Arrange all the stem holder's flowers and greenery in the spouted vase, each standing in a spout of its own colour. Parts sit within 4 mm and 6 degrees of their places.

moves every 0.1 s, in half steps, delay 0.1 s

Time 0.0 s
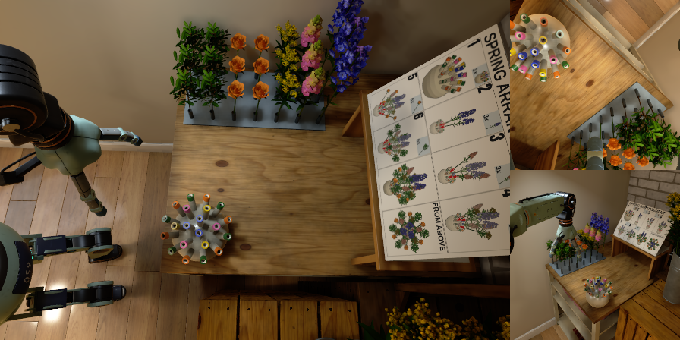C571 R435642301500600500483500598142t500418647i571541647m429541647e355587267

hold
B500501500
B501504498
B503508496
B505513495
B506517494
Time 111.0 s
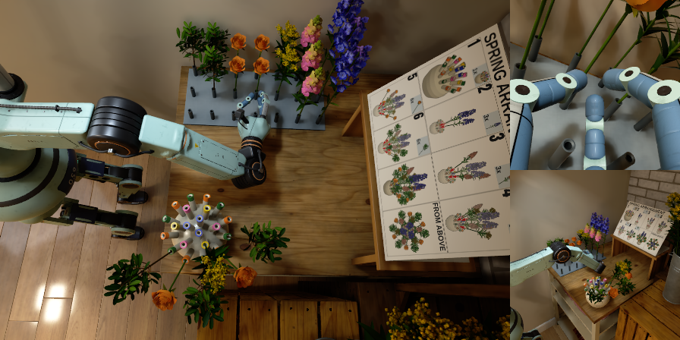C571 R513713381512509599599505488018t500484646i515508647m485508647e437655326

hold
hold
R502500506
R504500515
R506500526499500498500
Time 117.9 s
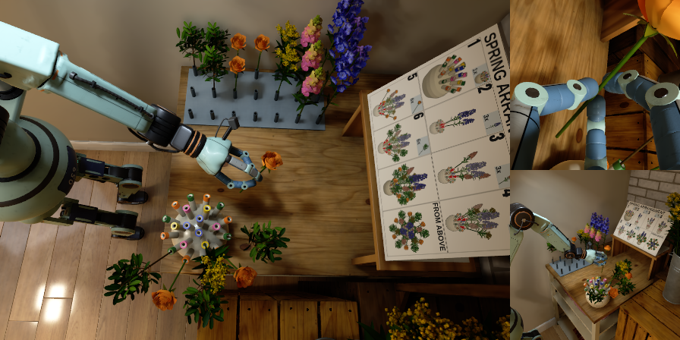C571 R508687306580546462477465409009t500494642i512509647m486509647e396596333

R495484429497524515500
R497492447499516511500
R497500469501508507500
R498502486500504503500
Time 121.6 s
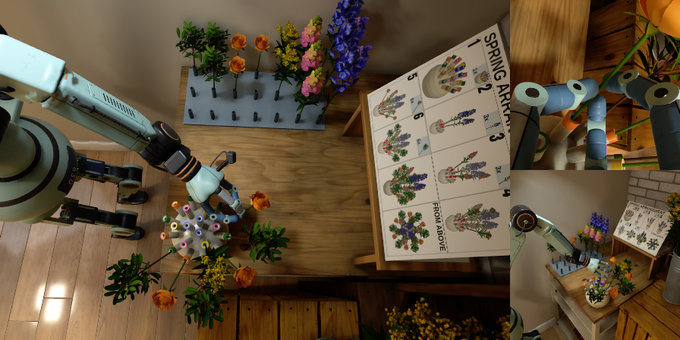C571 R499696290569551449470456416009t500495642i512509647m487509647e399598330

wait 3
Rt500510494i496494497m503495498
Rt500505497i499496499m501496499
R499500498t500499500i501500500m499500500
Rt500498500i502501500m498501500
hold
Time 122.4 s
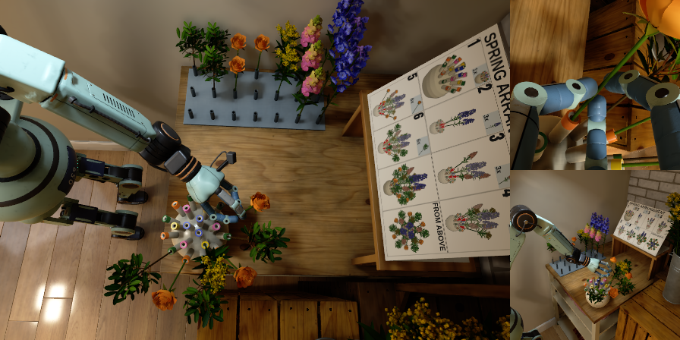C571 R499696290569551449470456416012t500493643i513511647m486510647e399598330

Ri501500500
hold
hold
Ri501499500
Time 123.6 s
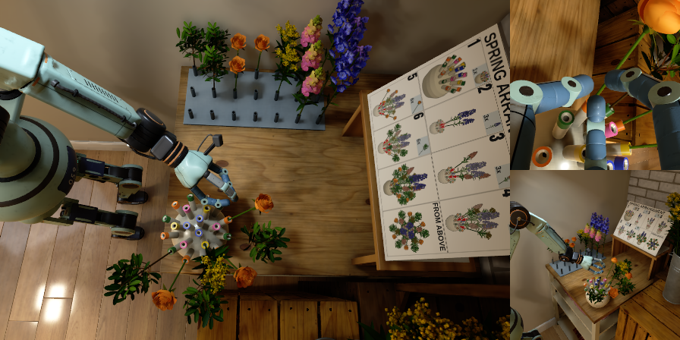C571 R493693304577548458477459412016t500487645i515510647m486509647e392594334

R483524598511470488500i500499499
R483528595514470488500
R482530594515468490500
R481530592517466489500
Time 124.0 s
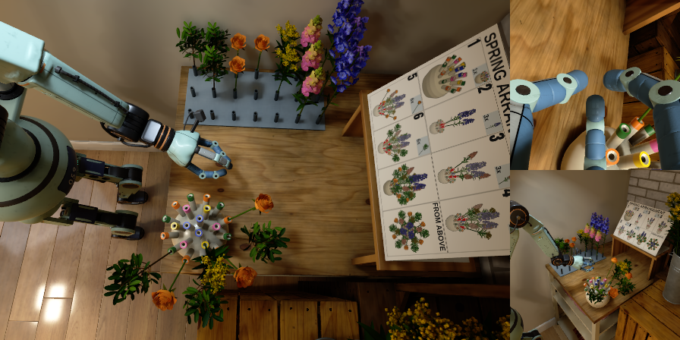C571 R489699326588544480494469405017t500484646i515509646m486509647e393594336

R481528589518468490500
R483528585519468492500
R482526581519468492500
R480522579519466492500
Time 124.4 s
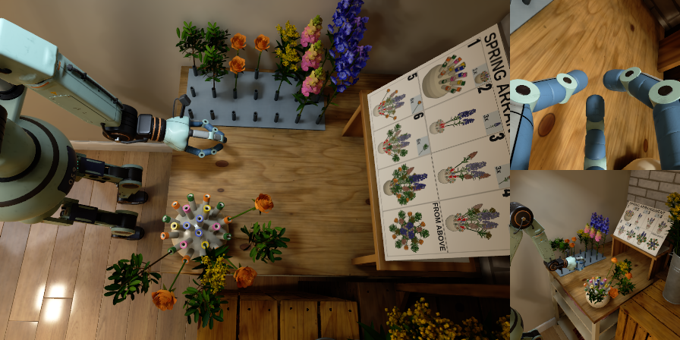C571 R484704346592538507515482403017t500484647i515509646m486509647e398598338

R481520576519466492500
R480520572519466492500
R480520572518466493500
R478520571516466491500
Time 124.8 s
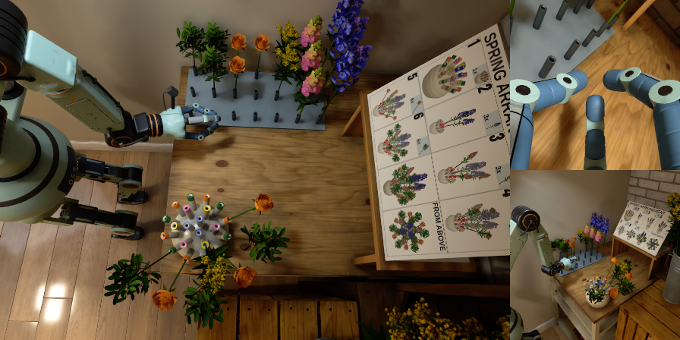C571 R479708363589531534538494408017t500484647i515509646m486509647e406604339

R476520567516466491500
R474520566518466493500
R475518560515468493500
R480518554513472494500
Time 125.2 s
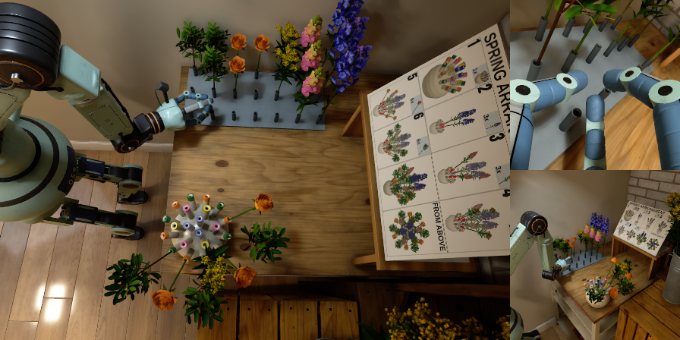C571 R473712378579521558559502419017t500484647i515509646m486509647e415612340

R486516543512478495500
R496512529507486496500
R501506517503492497500
hold
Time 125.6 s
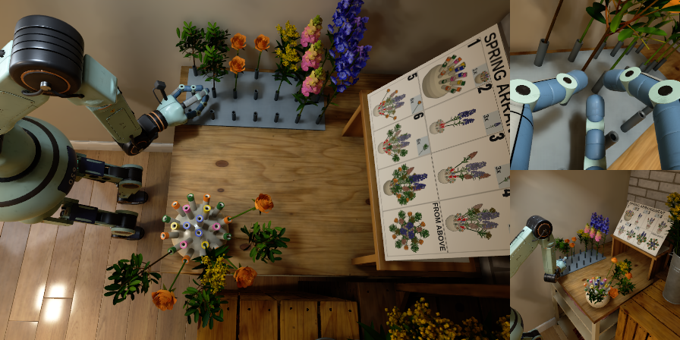C571 R471714385572515567568505426017t500484647i515509646m486509647e420618341

hold
hold
R505500503
R511502509
R518502516
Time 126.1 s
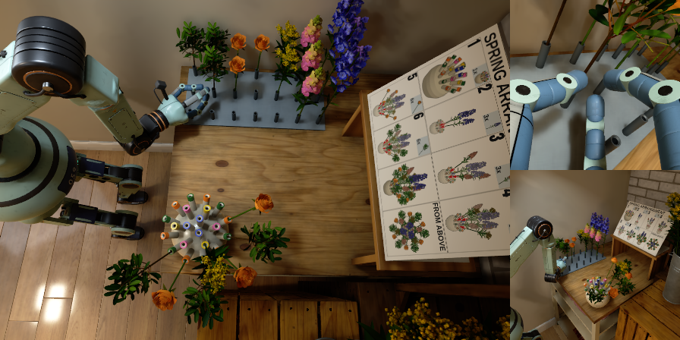C571 R472714386572515568568505427017t500484647i515509646m486509647e420618341

R524504522499500498500
R526504525
R525504523497500500500
R520504517
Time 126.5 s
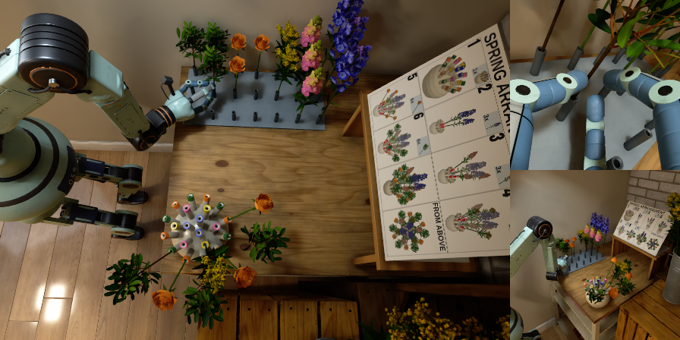C571 R477715391572515568568504427017t500484647i515509646m486509647e421619345

R512502511
hold
R501500502
hold
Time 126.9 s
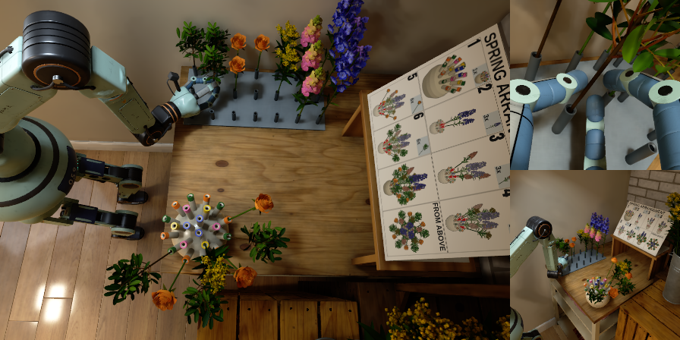C571 R480716393572516568568503427017t500484647i515509646m486509647e421620345

hold
R498500501
R497498503
R497498505
R497498505
R497500503
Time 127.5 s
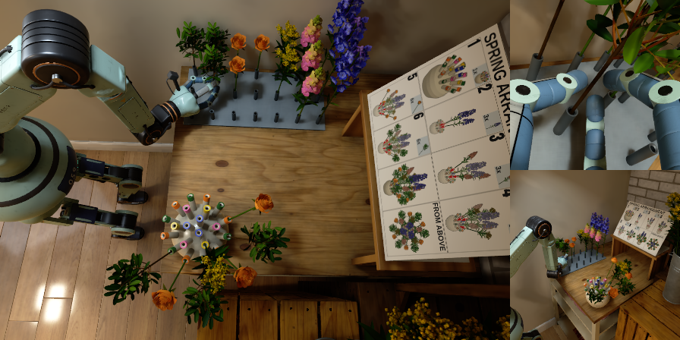C571 R479715394572516568568503427017t500484647i515509646m486509647e420619346

hold
hold
hold
Rt500508497i497498500m501499500
Rt500510496
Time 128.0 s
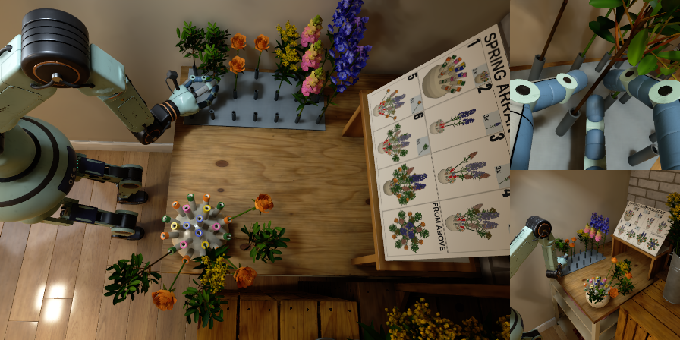C571 R479715394572516568568503427016t500485646i514508646m486508647e420620346

Rt500510496
Rt500509496
Rt500509497i498497500m501499500
Ri497496500m501498500
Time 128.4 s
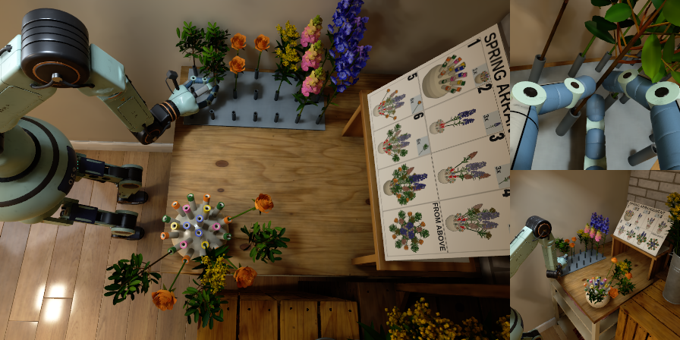C571 R479715394572516568568503427010t500493644i513509647m486509647e420619346

Rt500507497i498494499m502497499
Ri497492497m502495498
Rm502494497
hold
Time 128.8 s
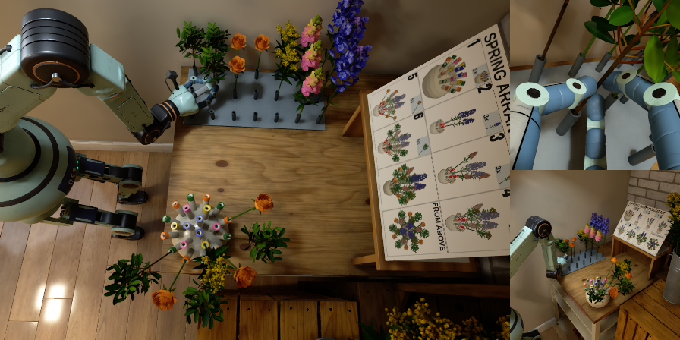C571 R479715394572516568568503427009t500493644i512508647m487508647e420619346

hold
R500500500
R498498501
R498488501
R498474501
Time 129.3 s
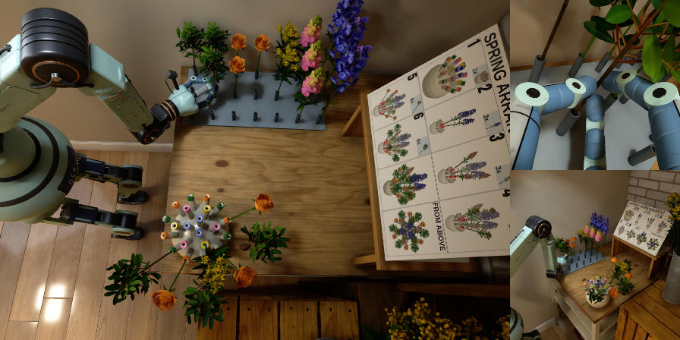C571 R478714394572516567568503427009t500493644i512508647m487508646e420618346

R500460500
R500452500
R502452499
R502458496499502498500
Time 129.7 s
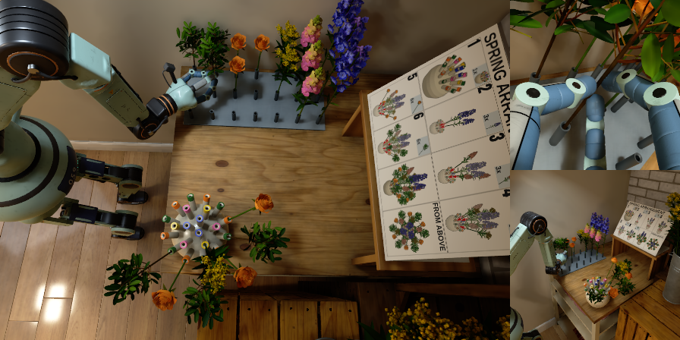C571 R478705394572516568568503427009t500493644i512508647m487508646e413611345

R504468483496510498500
R507478471492516499500
R511482454487524497500
R514486442485530497500
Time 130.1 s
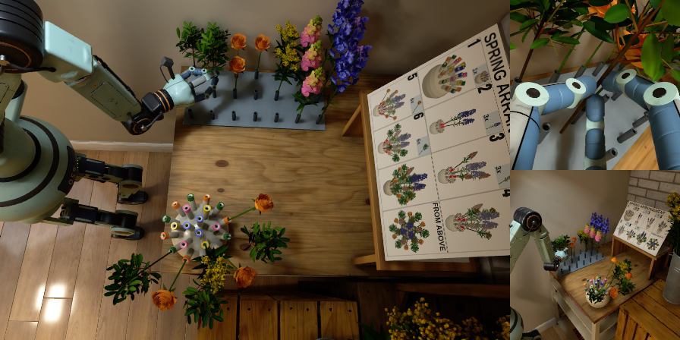C571 R480699387580518558559498419009t500493644i512508647m487508646e406604344

R514488436483534499500
R514490433482534497500
R517490433482534497500
R517490431482536497500
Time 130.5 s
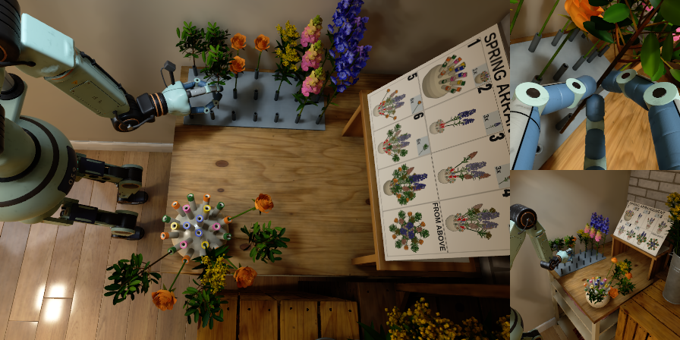C571 R484697372591522534538485409009t500493644i512508647m487508646e401600343

R515490430483536499500
R515490430483534499500
R515490427483534499500
R515490425483536499500
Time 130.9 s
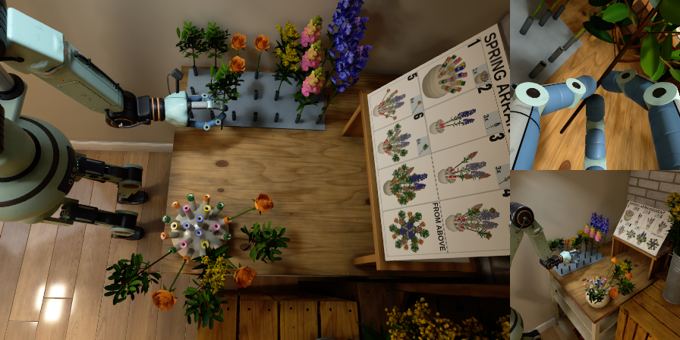C571 R488695356597524508514473405009t500493644i512508647m487508646e398598343

R515488425482536500500
R515486425482536500500
R515486425483536501500
R515486425483536501500
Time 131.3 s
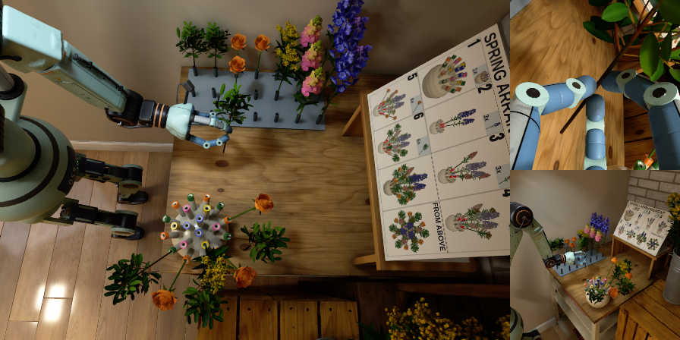C571 R491692339595523480490461409009t500493644i512508647m487508646e398598342

R515484425484536503500
R515484425484538503500
R515484427484536503500
R515484430483536504500
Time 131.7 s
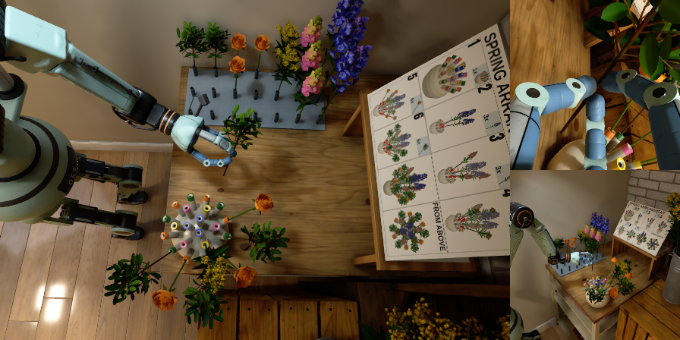C571 R494688322586521453468450419009t500493644i512508647m487508646e400599342

R513484437485534504500
R511488444488530505500
R507498455491520502500
R504504471494512502500
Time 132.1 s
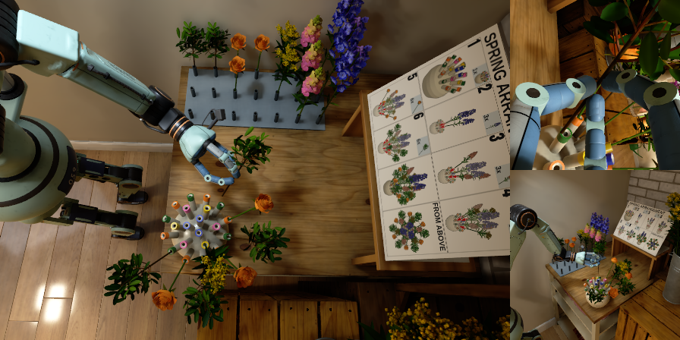C571 R496686309574518435455442432009t500493644i512508647m487508646e403601341

R501504486
hold
hold
R500500500
R500500500499500498500
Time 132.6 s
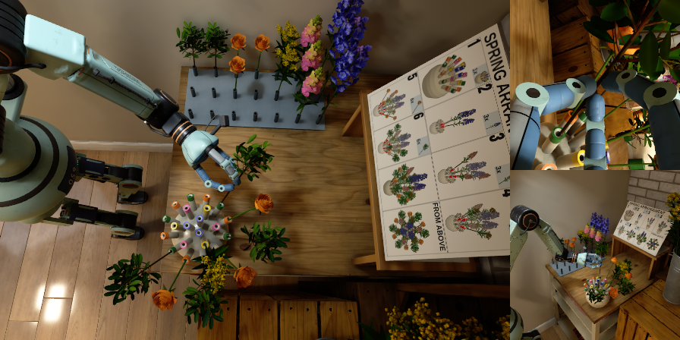C571 R496687307572518433453441434009t500493644i512508647m487508646e404602341

R499504498497498497500
R499508498497496497500
R497508497
R496508495
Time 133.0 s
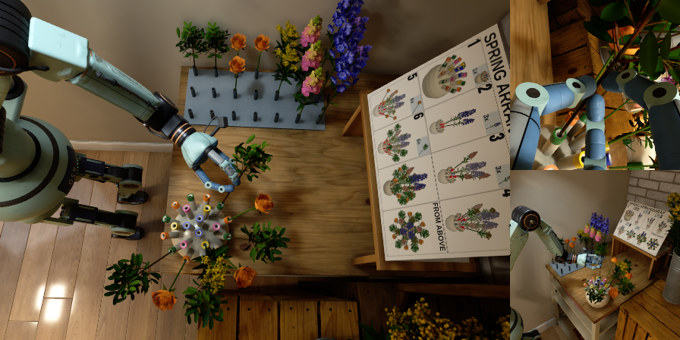C571 R496688307573516434453441434009t500493644i512508647m487508646e405603341

R496508495
R496508495
R493508495
R493510495
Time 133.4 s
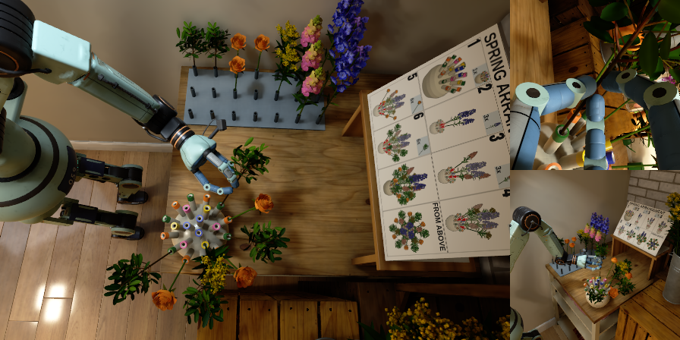C571 R494690306573516434453441434009t500493644i512508647m487508646e406604341

R496510495
R496508495
R495508494
R493508495
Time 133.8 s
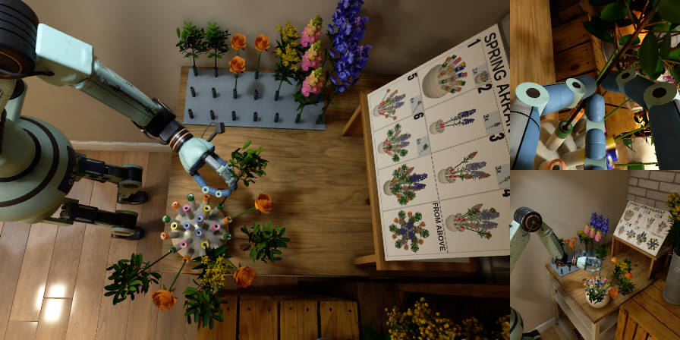C571 R493692305573516434453441434009t500493644i512508647m487508646e407605340

R495508497
R496508495
R496510495
R496510495
